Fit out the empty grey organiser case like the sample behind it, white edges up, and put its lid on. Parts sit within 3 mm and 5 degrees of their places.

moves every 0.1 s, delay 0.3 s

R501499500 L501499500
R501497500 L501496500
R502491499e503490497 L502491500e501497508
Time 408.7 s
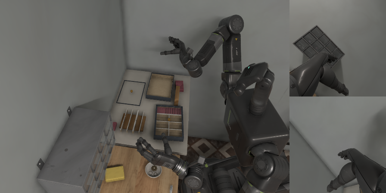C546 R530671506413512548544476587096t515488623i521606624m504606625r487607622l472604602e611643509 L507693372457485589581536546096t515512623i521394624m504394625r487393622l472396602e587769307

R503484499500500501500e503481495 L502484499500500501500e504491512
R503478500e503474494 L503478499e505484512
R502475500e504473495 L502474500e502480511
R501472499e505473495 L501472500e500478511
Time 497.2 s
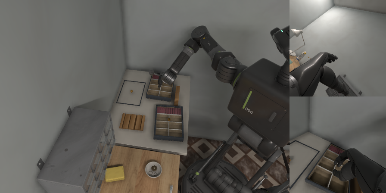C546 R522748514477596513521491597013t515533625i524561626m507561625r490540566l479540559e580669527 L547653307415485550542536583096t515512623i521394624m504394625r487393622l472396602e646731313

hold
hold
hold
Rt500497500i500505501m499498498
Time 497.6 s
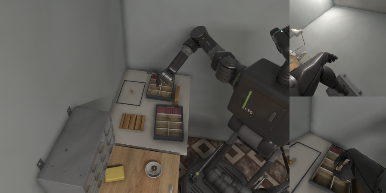C546 R521748514477596514521491597013t515533625i524561626m507561625r490540566l479540559e579669527 L547653307415485550542536583096t515512623i521394624m504394625r487393622l472396602e646731313

Rt499485502i498518503m499488489
Rt500470502i496532502m499482471
Rt500466499i493535497m500486461
Rt500470496i493525495m501496465
Rt500483496
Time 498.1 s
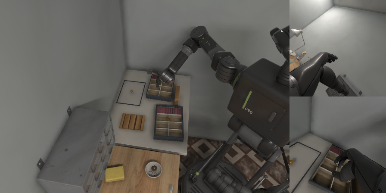C546 R521748514477596514521491597032t515517627i522581629m505548611r490540566l479540559e579669527 L547653307415485550542536583096t515512623i521394624m504394625r487393622l472396602e646731313

Rm500500492
Rm500500497
hold
hold
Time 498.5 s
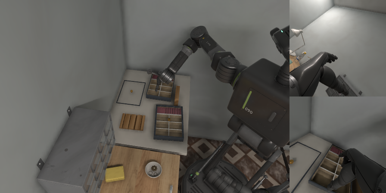C546 R521748514477596514521491597070t515489623i515605624m506544576r490540566l479540559e579669527 L547653307415485550542536583096t515512623i521394624m504394625r487393622l472396602e646731313

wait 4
R488499500502497500500t500509502i500497501
R475500502503494501500t500515502i500492502e485502495
R461502503503491501500t500516501i500489501e481503495
R452504504502488501500t500512500i500488500
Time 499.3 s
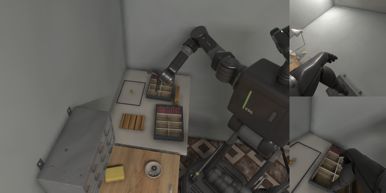C546 R519748514477596514519490598069t515490623i515605624m506544574r490540566l479540559e578669526 L547653307415485550542536583096t515512623i521394624m504394625r487393622l472396602e646731313

R447505505500486501500t500510500i500489500
R447506506497485502500t500512500i500488500
R449508506494485502500t500514500i500488500
R454511505493486501500i500489500
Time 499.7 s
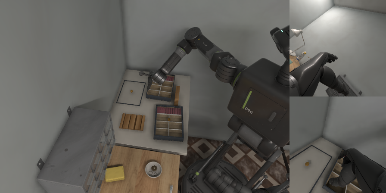C546 R500750516473596512503488599043t515508625i515589625m506544574r490540566l479540559e568670523 L547653307415485550542536583096t515512623i521394624m504394625r487393622l472396602e646731313

R468515503496490501500t500508500i500488500
R482517501498495501500t500499500i500497500
R494511500t501505499i501493499m500500498r500500499l500500499
R499503499t500503500i499496500m500499500r500500501l500499500
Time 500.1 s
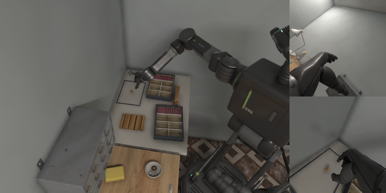C546 R481756518471596500485496599022t515522625i515574626m506544574r490540566l479540559e560669520 L547653307415485550542536583096t515512623i521394624m504394625r487393622l472396602e646731313

Rt500503499i500496499m500499500r499500500
Rt499500500i499500500m500500501r500500501l500500501
Rt500502500i500497500r500500499
Rt501507499i501493499m500501498r500500498l500501498
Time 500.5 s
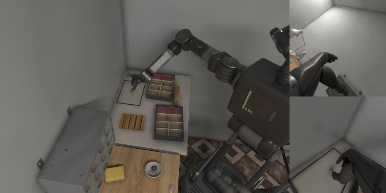C546 R479759518470595498483496599016t515525624i515569625m506543574r490540566l479539559e557669518 L547653307415485550542536583096t515512623i521394624m504394625r487393622l472396602e647731313

R501500499t500501500i500499500m500501500r500500499l501500500
Rt500498500m500500501r500500501
R501499499i499504501l500500501
hold
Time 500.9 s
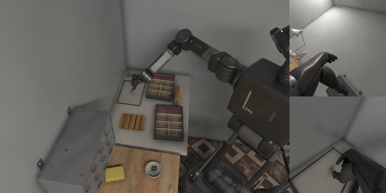C546 R479759518470595498483497599010t515529624i516565625m506544573r490540565l479539559e557669518 L547653307415485550542536583096t515512623i521394624m504394625r487393622l472396602e647731313

hold
R498506499
R496513499e482496491
R495514499e481496489
R496512499e484498490
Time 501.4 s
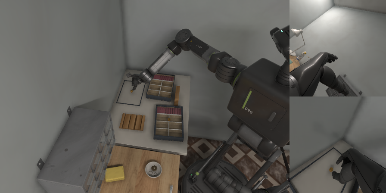C546 R479759518470595498483497599015t515526624i515568626m506543574r490540566l478539560e556669518 L547653307415485550542536583096t515512623i521394624m504394625r487393622l472396602e647731313

R496511499
R497510499
hold
hold
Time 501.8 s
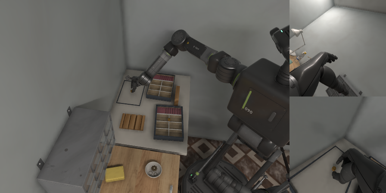C546 R477766518470595498483497599015t515526624i515568626m506543574r490540566l478539560e549668513 L547653307415485550542536583096t515512623i521394624m504394625r487393622l472396602e647731313

R501500499t500499501
Rt500502501i500497500
Rt500504501i500494500
Rt500505500
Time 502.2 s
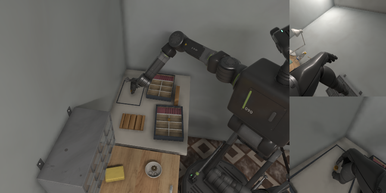C546 R476768518470595498484497599015t515526624i515568626m506543574r490540566l478539560e548668512 L547653307415485550542536583096t515512623i521394624m504394625r487393622l472396602e647731313

Rt499506500i500494500
Rt499506500i500494500
Rt500506500i501494500
Rt499507499i500498499
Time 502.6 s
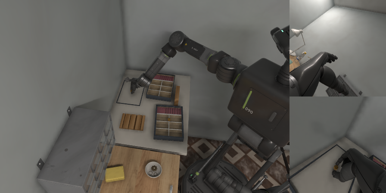C546 R477768518470595498483497599008t516530625i515562626m506543574r490540566l478539560e548668512 L547653307415485550542536583096t515512623i521394624m504394625r487393622l472396602e647731313

Rt500504499i501495499
Rt500509497i502491497m500500499r500500499l500500499
Rt500513496i502486496m500500497r500500497l501500497
R501498500t500515495i502485495
R501489500m500500497r500500497l501501497
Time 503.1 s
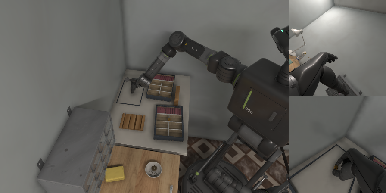C546 R477768518470595498483497599004t516533625i516559626m506543574r490540566l478539559e548668512 L547653307415485550542536583096t515512623i521394624m504394625r487393622l472396602e647731313

R500477499t501513496i502488496m500500497r500500497
R502466499t501508497i501491497m500500497r500500497l500500498e519493513 Le500500499
R506461500t501508498i501492498m500500497r500500497l500500498e524492514
R520462503500501500500t501510497i501491497m500500497l500500498
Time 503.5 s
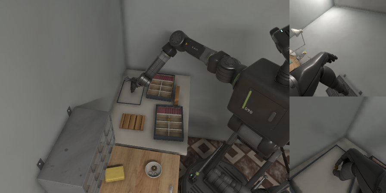C546 R476764518471596498484497599003t515533625i516559626m506544570r490540562l479540556e551668515 L547653307415485550542536583096t515512623i521394624m504394625r487393622l472396602e647731313

R533466506t501511497i502489497m500500497r500501498l500501498
R543470509500501500500t502513497i502488496m500500497r500501498l500501498
R546474509t502514496i502487495m500500497
R550483509500501500500t502515495i502486494r500501498l500501498e549489512
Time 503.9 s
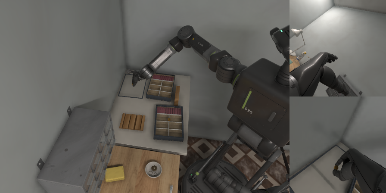C546 R484749520471596499485497599004t515533625i516559626m506544567r490540559l479541553e565664522 L547653307415485550542536583096t515512623i521394624m504394625r487393622l472396602e647731313

R552493509m500501498e548491508
R550506509500501500500i502486495r499501499e542492505
R549516509r499501499e535495502
R546522509500501499500e530497501
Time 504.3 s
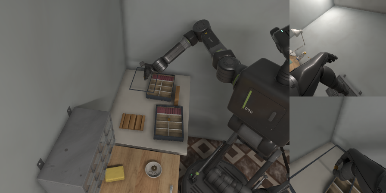C546 R505742524470595499486496599003t516533625i516558625m507544564r490542557l478542551e586659528 L547653307415485550542536583096t515512623i521394624m504394625r487393622l472396602e647731313

R541524507
R527524504
R513520501
R503512500
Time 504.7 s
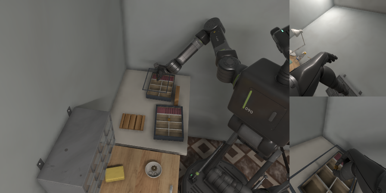C546 R525751529471596500487496599003t516534624i516559626m507545563r490542556l478542551e599658528 L547653307415485550542536583096t515512623i521394624m504394625r487393622l472396602e647731313

hold
hold
hold
hold
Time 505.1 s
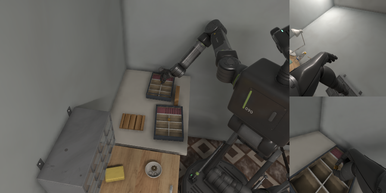C546 R528757529471596500487496599003t516534624i516559626m507545563r490542556l478542551e600661528 L547653307415485550542536583096t515512623i521394624m504394625r487393622l472396602e647731313

hold
hold
hold
hold
